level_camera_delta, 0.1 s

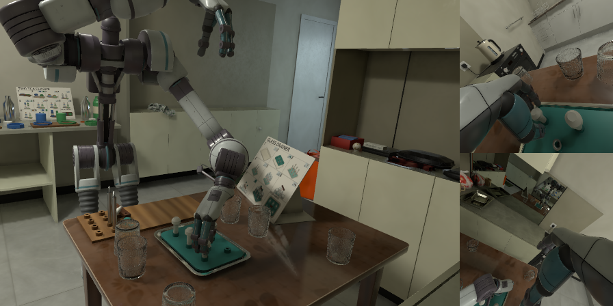R -47 -49 928, 0 100 0, 53 0 -85, 119, tips 21 -14 152, 30 130 154, 6 130 155. L -37 499 881, -1 100 -4, 29 4 96, 44, tips 21 -26 153, 34 -90 155, 9 -91 155. Base. Camera 572, 2 24 97, 100 -7 0

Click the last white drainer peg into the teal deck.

R500500500t500500500 L500494500500500500499t500500500i500500500m500500500 B500500500
